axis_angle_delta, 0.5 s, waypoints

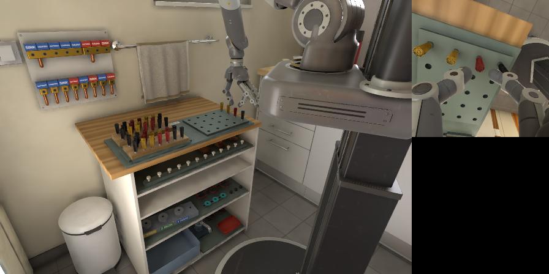R 389 -447 100, -5 2 -100, -97 24 5, 25, tips 0 -25 176, 30 124 157, 0 23 179, -30 125 157. Base. Camera 63 660 485, 36 -82 -45, -91 -40 1

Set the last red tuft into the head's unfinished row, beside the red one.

position: 0.0 0.0 -1.0; rotation: -0.31 0.24 -0.92 0.5; gripper: 2.2; thumb: 0.0 0.2 0.0; index: 0.0 -0.1 0.1; middle: 0.0 -0.3 0.0; ring: 0.0 0.0 0.0
base: 0.0 0.0 0.0
